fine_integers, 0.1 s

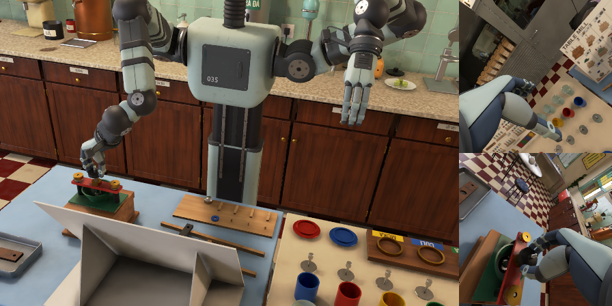R 464 -250 183, -1 0 -100, -39 -92 1, 29, tips 12 18 104, 20 60 105, 5 60 105, -8 36 47. L 437 344 445, 0 0 -100, -100 0 0, 81, tips 13 10 103, 18 -89 104, 3 -89 105, -11 -90 102. Base. Camera 1241 282 776, -84 -19 -51, -25 97 6
46366,-24990,18281,30737,-6225,-99,2908,1214,1825,10400,2015,6029,10526,497,5957,10506,-825,3571,4730,43714,34446,44489,22211,-22204,13,8060,1262,1029,10332,1774,-8898,10427,337,-8947,10526,-1056,-9014,10208,0,0,0

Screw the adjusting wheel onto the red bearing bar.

46596,-25094,18150,28343,-13252,-26,1391,1643,3340,10072,1894,5183,10347,481,5297,10275,-824,3579,4732,43797,34402,44461,22213,-22213,-24,8060,1261,1029,10332,1774,-8898,10427,337,-8947,10526,-1056,-9014,10208,9,-1,2
